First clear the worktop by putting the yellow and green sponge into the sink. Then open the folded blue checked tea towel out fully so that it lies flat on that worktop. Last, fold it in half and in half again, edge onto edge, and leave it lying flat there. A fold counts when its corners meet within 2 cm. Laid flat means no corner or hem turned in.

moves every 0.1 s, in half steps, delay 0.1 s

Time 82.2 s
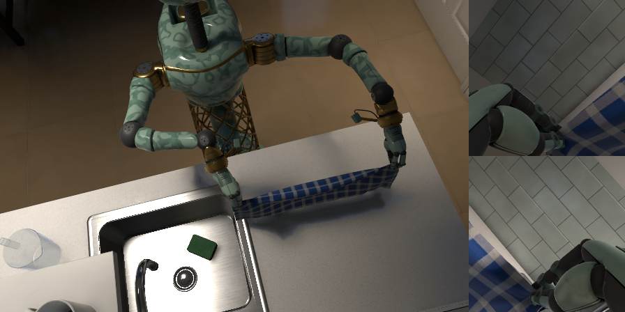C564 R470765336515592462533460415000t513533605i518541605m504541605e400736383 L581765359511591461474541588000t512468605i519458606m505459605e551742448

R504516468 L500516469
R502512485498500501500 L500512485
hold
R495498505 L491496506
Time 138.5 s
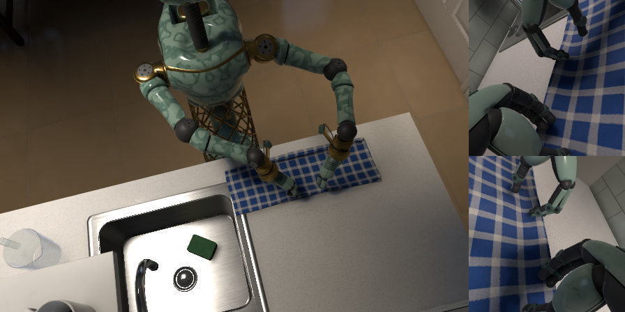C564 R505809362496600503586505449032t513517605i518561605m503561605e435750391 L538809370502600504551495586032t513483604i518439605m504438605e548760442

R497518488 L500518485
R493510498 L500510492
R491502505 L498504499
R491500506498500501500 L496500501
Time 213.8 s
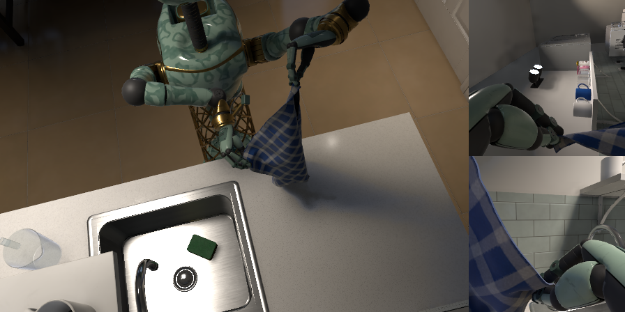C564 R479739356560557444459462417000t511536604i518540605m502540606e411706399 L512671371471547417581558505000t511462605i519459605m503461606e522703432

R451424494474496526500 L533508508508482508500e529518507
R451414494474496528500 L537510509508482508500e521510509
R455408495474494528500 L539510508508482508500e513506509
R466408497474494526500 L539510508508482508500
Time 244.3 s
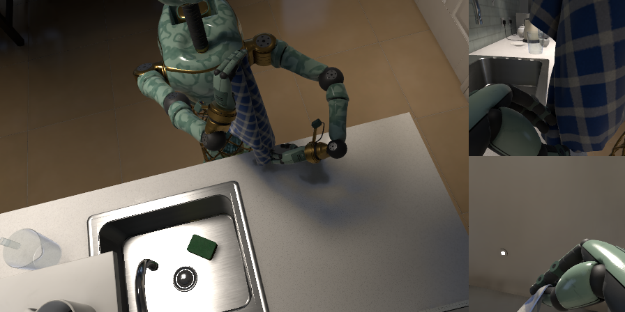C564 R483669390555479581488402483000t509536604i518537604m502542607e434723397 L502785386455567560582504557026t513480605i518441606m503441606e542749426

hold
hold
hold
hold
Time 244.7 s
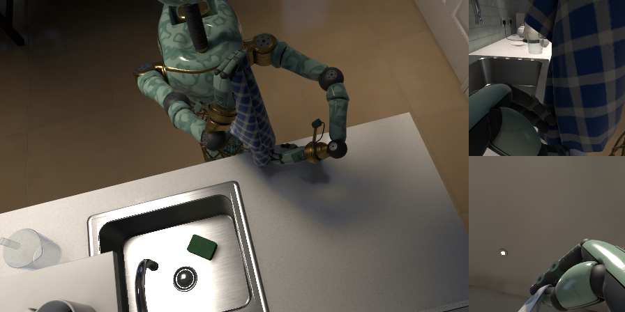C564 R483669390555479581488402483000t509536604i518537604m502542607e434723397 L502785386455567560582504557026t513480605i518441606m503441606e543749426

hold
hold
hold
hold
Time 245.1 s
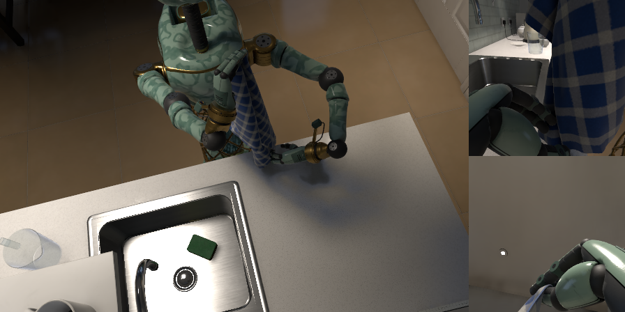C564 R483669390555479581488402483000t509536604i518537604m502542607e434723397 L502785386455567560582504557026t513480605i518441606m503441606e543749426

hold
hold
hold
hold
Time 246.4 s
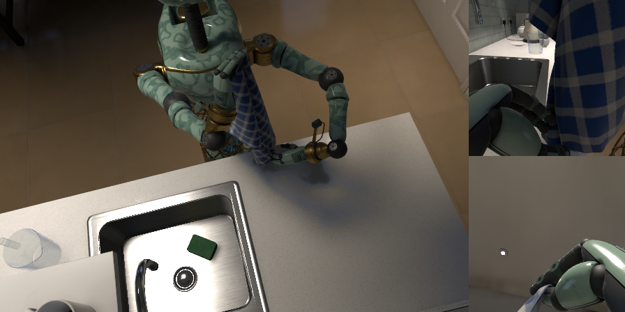C564 R483669390555479581488402483000t509536604i518537604m502542607e434723397 L502785386455567560582504557026t513480605i518441606m503441606e543749426

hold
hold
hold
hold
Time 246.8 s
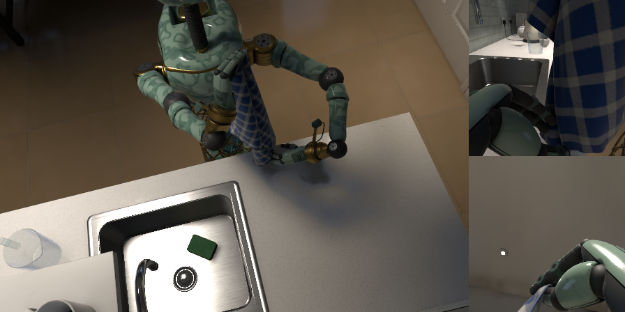C564 R483669390555479581488402483000t509536604i518537604m502542607e434723397 L502785386455567560582504557026t513480605i518441606m503441606e543749426

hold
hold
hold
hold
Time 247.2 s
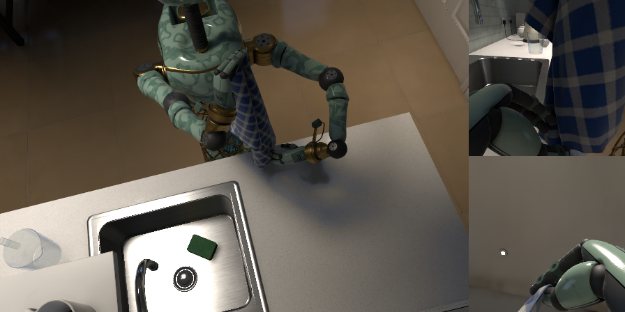C564 R483669390555479581488402483000t509536604i518537604m502542607e434723397 L502785386455567560582504557026t513480605i518441606m503441606e543749426

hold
L496500501
L497500497
L496500493
L497502490
L497504490
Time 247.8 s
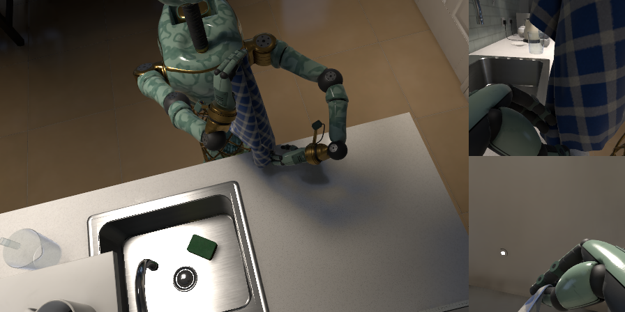C564 R483669390555479581488402483000t509536604i518537604m502542607e434723397 L502785385455567560582504557026t513480605i518441606m503441606e541749424

L497504490
L499504490
L499506490
L497506490
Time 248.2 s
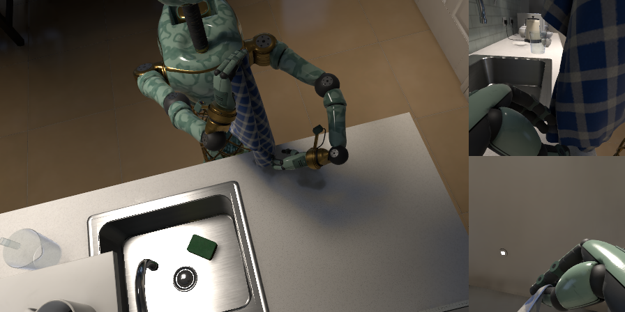C564 R483669390555479581488402483000t509536604i518537604m502542607e434723397 L503786381455567560582504557026t513480605i518441606m503441606e539750421

L498508492
L498508494
L498508499
L497504503
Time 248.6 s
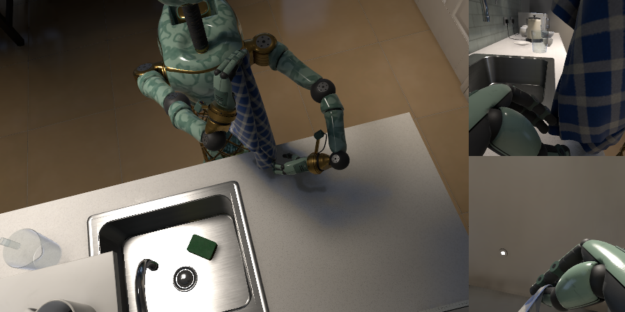C564 R483669390555479581488402483000t509536604i518537604m502542607e434723397 L503788378455567560582504557026t513480605i518441606m503441606e536751417

hold
hold
hold
hold
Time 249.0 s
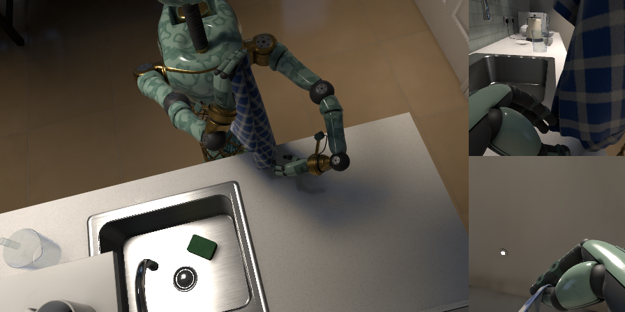C564 R483669390555479581488402483000t509536604i518537604m502542607e434723397 L503788378455567560582504557026t513480605i518441606m503441606e535752417

L496498507
hold
hold
L493498506
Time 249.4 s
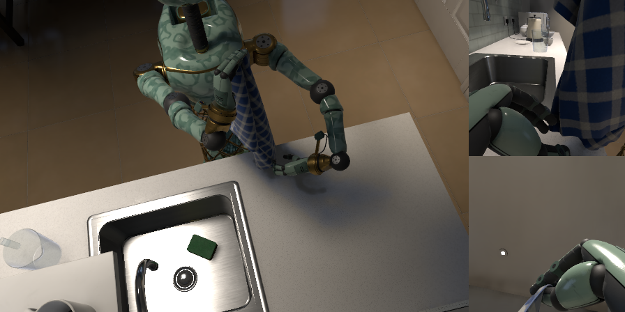C564 R483669390555479581488402483000t509536604i518537604m502542607e434723397 L504788378455567560582504557026t513480605i518441606m503441606e535752417

hold
hold
hold
hold
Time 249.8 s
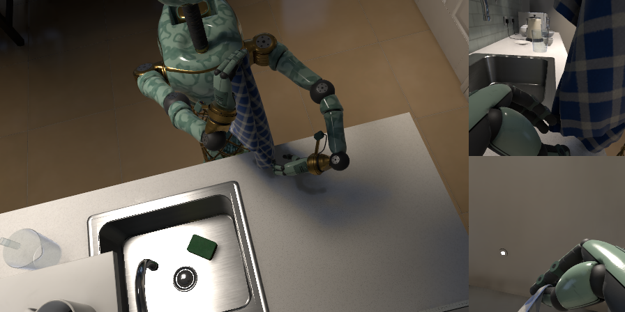C564 R483669390555479581488402483000t509536604i518537604m502542607e434723397 L503788378455567560582504557026t513480605i518441606m503441606e535752417

hold
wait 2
L489500505
L482502503
L483500507
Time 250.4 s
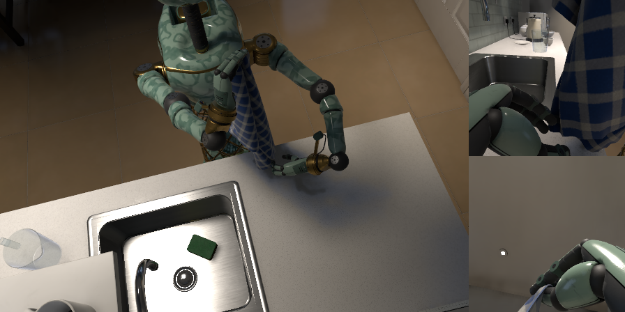C564 R483669390555479581488402483000t509536604i518537604m502542607e434723397 L502788378455567560582504557026t513480605i518441606m503441606e535752417

L487498512
L491498519
L494498522
L497494526
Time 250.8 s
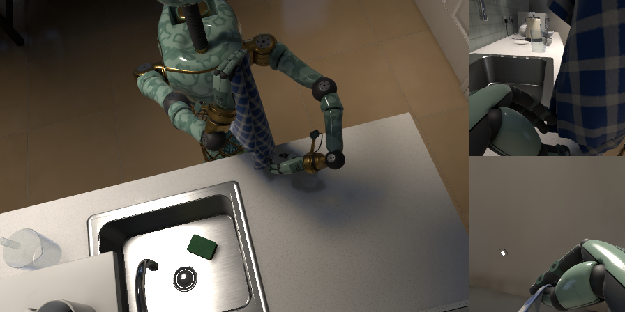C564 R483669390555479581488402483000t509536604i518537604m502542607e434723397 L500788380456567560582504557026t513480605i518441606m503441606e537751419

L497490526
L497488521
L496490516t500495500i500506500m500505500
L494492510t500494500m500506500
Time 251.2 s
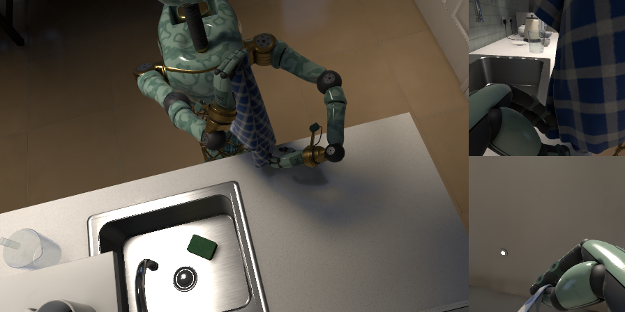C564 R483669390555479581488402483000t509536604i518537604m502542607e434723397 L501786384455567559582504557025t513480605i518441606m503441606e541750423

Lt500494500i500507500m500506500
L495498505t500495500i500507500m500506500
Lt500495500i500507500m500506500
Lt500495500i500507500m500506500
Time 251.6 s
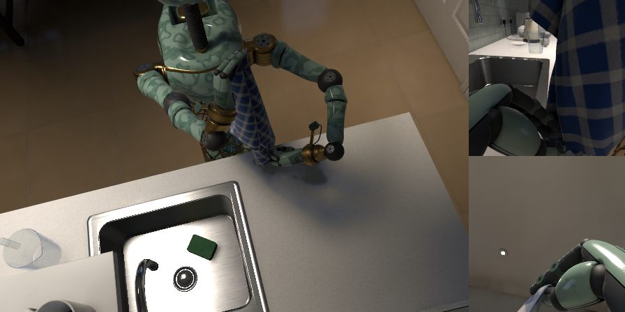C564 R483669390555479581488402483000t509536604i518537604m502542607e434723397 L500786385455567560582504557010t513473605i518450606m503449606e542749424

L497498503t500495499i500507499m500506499
Lt500495500i500507499m500506500
Lt500495500i500506499m500506500
Lt500496500i500505499m500506500
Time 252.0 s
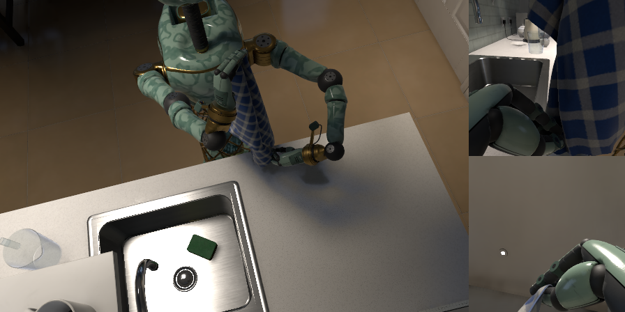C564 R483669390555479581488402483000t509536604i518537604m502542607e434723397 L500786385455567560582504557000t513468605i518458605m503456606e542749424

Lt500494500
L497500503t500493499m500503499
Li499501499
L497500503t501489496i499507497m501504498
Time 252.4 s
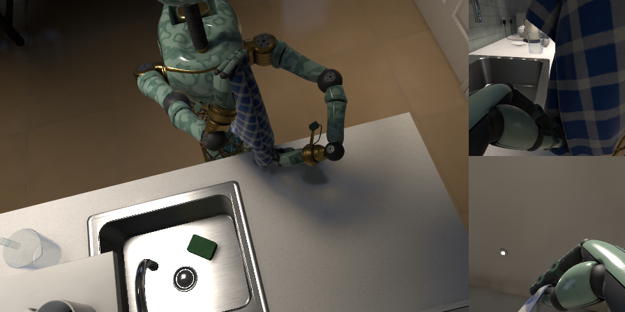C564 R483669390555479581488402483000t509536604i518537604m502542607e434723397 L500786385455567560582504557000t512466606i518458605m503461606e542749424

Lt502480491i498514494m501507496
Lt504471484i497520490m501511494
Lt504471484i497521489m501511494
hold
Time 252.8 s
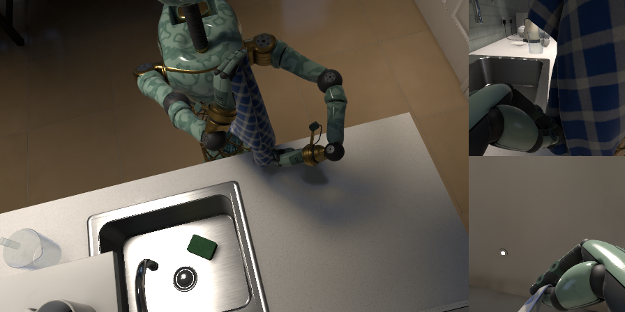C564 R483669390555479581488402483000t509536604i518537604m502542607e434723397 L500786385455567560582504557000t511461604i518459605m503462605e541749424

hold
hold
hold
hold
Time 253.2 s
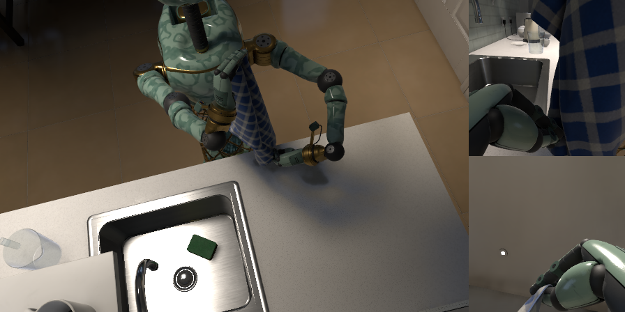C564 R483669390555479581488402483000t509536604i518537604m502542607e434723397 L500786385455567560582504557000t511461604i518461604m504462605e541749424

hold
hold
hold
hold
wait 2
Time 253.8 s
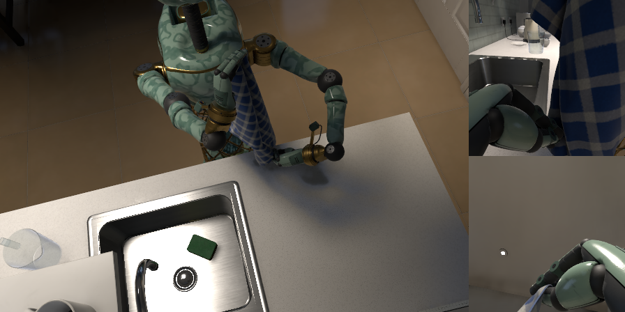C564 R483669390555479581488402483000t509536604i518537604m502542607e434723397 L500786385455567560582504557000t511461604i518461604m504462605e541749424

hold
hold
hold
hold
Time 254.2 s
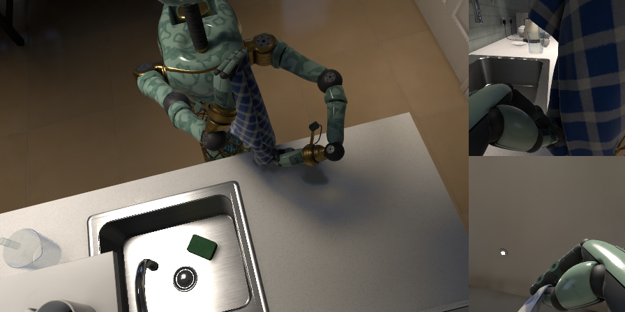C564 R483669390555479581488402483000t509536604i518537604m502542607e434723397 L500786385455567560582504557000t511461604i518461604m504462605e541749424

hold
hold
hold
hold
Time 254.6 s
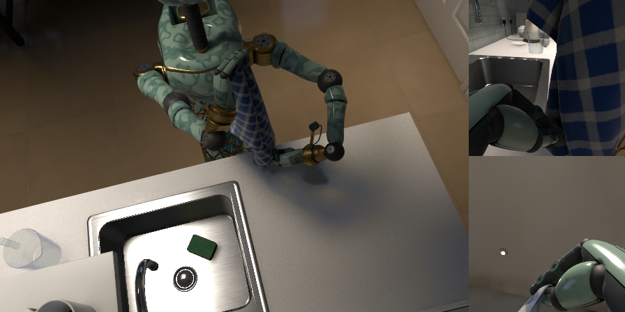C564 R483669390555479581488402483000t509536604i518537604m502542607e434723397 L500786385455567560582504557000t511461604i518461604m504462605e541749424

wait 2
R490496511e501496498 L497492503e494500493
R490482511e501480498 L497476503e494484493
R490466511e502468499 L495462505e497470495
R490456511e502460501 L495450505e497460495
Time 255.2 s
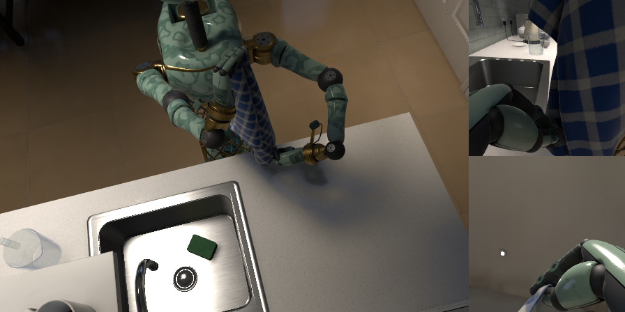C564 R483665390555479581488402483000t509536604i518537604m502542607e434721397 L500782384455567560582504557000t511461604i518461604m504462605e541747424

R492454510e502460499 L497450505e494456493
R492458508e501462498 L497456505e494458491
R491460506e501462498 L497458503e494460491
R491462506e499462498 L497456503e494460491
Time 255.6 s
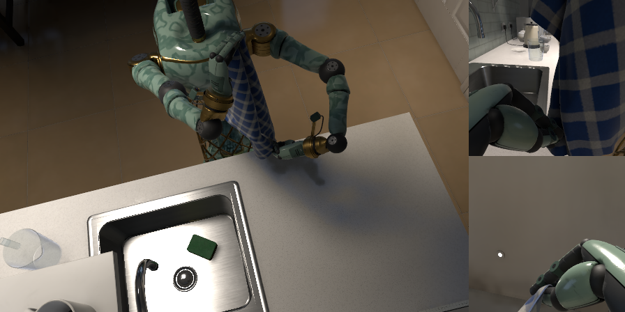C564 R483654390555479581488402482000t509536604i518537604m502542607e434711397 L500771385455567560582504557000t511461604i518461604m504462605e542738424

R492464508e499464496 L495460503e494460493
R492474508e498468494 L495470505e494466491
R490488511e501484496 L497484505
R490500511e501500498 L497496503
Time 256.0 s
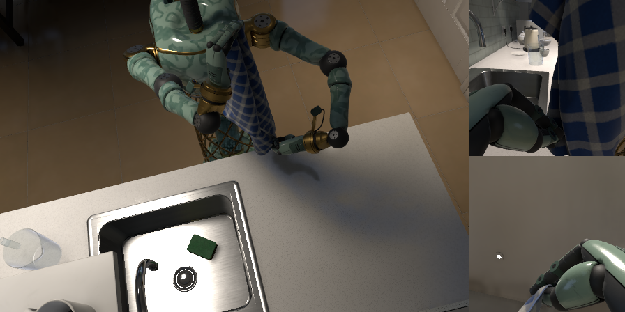C564 R483647390555479581488402483000t509536604i518537604m502542607e434702397 L500764385455567560582504557000t511461604i518461604m504462605e542728424

hold
hold
R490504511
hold
hold
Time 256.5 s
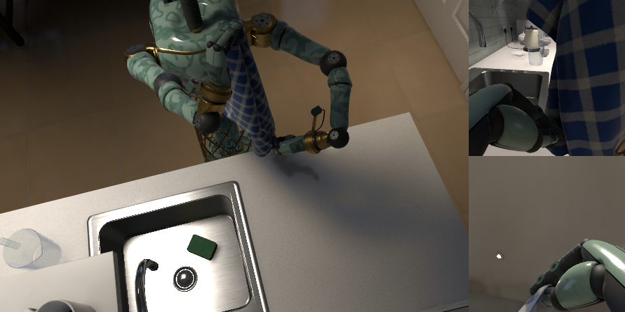C564 R483647389555479581488402483000t509536604i518537604m502542607e434701397 L500764384455567560582504557000t511461604i518461604m504462605e541728424

L498498499496498501500
L502498493493496504500
L507498488490494509500
L511500487485494512500m501510494
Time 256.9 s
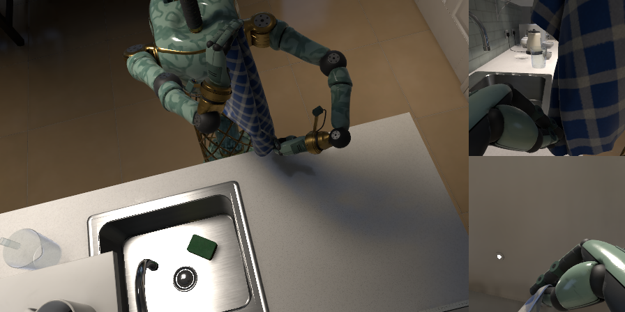C564 R483647390555479581488402483000t509536604i518537604m502542607e434701397 L501764383453568556581508558000t511461604i518461604m504462605e541728424

L516500490479492516500t504483491i498510494m500503496
L521498492476488519500t502502499i500495500m500491500
L529500499473486522500t501516501i500484501m499481502
L533504506468486527500t501518502i499485501m500487501
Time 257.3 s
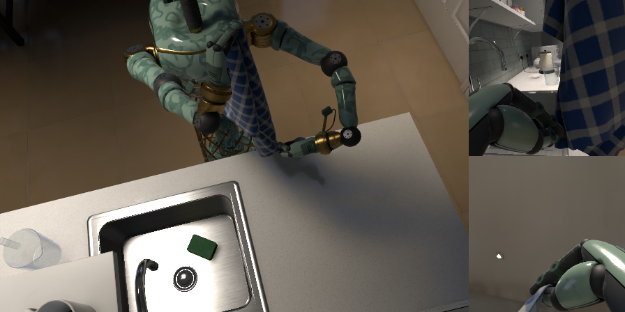C564 R483647389555479581488402483000t509536604i518537604m502542607e434701397 L506764379440568541574529561000t512461603i519457605m503457605e543731426

L527504516466484528500i499489501m500490500
L518504522464482528500i499494500m501496499
L513502526463484531500t500503500
L513502526465484530500
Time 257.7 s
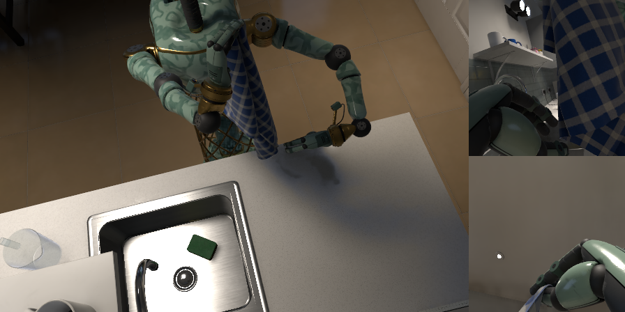C564 R483647390555479581488402483000t509536604i518537604m502542607e434701397 L512765381422560514556560557020t513477605i518444605m503444605e547736435

L511504524465484530500
L509506525464482528500
L504508522464482528500
L499508519463484531500
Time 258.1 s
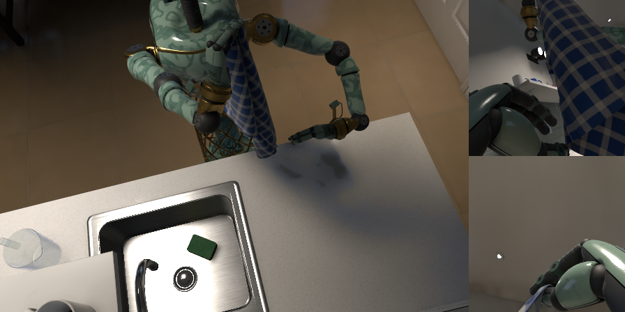C564 R483647390555479581488402483000t509536604i518537604m502542607e434701396 L515765385410541488533584543022t513478605i518443605m504444605e548742443

L494510518463484531500
L491510519464484528500
L488510518464484528500
L486510516462484529500
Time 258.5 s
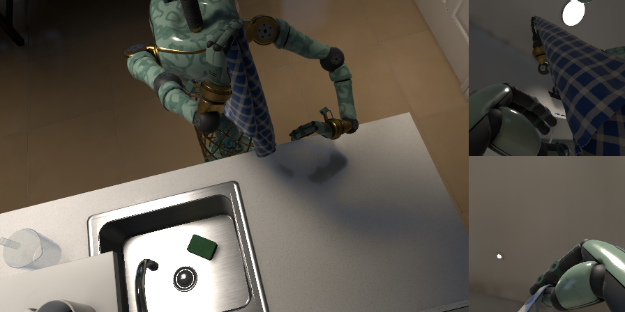C564 R483647390555479581488402483000t509536604i518537604m502542607e434701396 L514767388406513468507598520022t513478605i518443605m504444605e545750444

L486510516463482531500
L485510514466484528500
L488506509479492516500
hold
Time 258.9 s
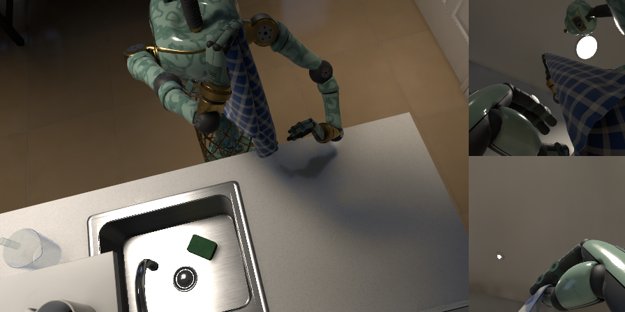C564 R483647390555479581488402483000t509536604i518537604m502542607e434701396 L512769390411483457485599493022t513478605i518443605m504444605e538760441

L497496505500500500500
L497496505
hold
hold
